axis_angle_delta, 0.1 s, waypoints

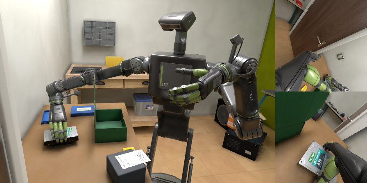R 421 -469 43, 0 0 -100, 73 69 0, 96, tips 15 -23 117, 21 117 118, 4 117 119, -13 118 115, -28 114 95. L 496 46 392, -7 -99 -14, -91 1 41, 96, tips 15 12 123, 21 -106 124, 4 -106 125, -13 -107 122, -28 -104 102. Base. Camera 1089 109 547, -90 -28 -32, -31 95 5

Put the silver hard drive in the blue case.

right position: 0.0 -0.1 -0.7; rotation: -0.10 -0.09 -0.99 0.6; thumb: 0.0 0.0 0.0; index: 0.0 -0.1 0.0; middle: 0.0 0.0 0.0; ring: 0.0 0.0 0.1; little: 0.0 0.0 0.0
left position: 0.0 0.0 0.0; rotation: -0.70 -0.71 0.02 0.1
base: 0.0 0.0 0.0
